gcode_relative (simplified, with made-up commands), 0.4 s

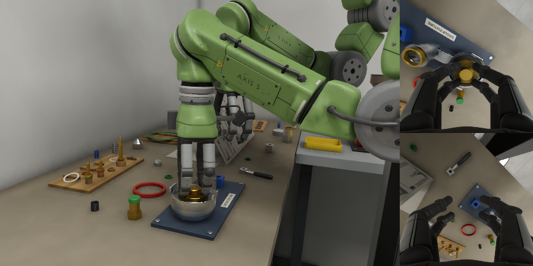R 280 -43 128, 0 0 -100, -63 77 0, 50, tips 18 -33 146, 18 33 147, -18 33 147, -18 -33 147. L 292 164 69, 0 0 -100, -48 88 0, 20, tips 19 18 146, 18 -17 147, -18 -18 147, -18 18 146. Base. Camera 107 659 287, 33 -92 -22, -94 -34 3

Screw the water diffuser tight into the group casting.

T1 G91 G1 X0.0 Y0.0 Z0.0 A0.0 B0.0 C0.0 S49.5
T2 G91 G1 X0.7 Y0.1 Z-0.1 A-0.1 B0.0 C7.0 S16.6
T2 M100 (thumb) 0.0 -2.4 -0.1
T2 M100 (index) 0.0 3.9 0.5
T2 M100 (middle) 0.0 3.4 -0.6
T2 M100 (ring) 0.0 -1.6 -0.3
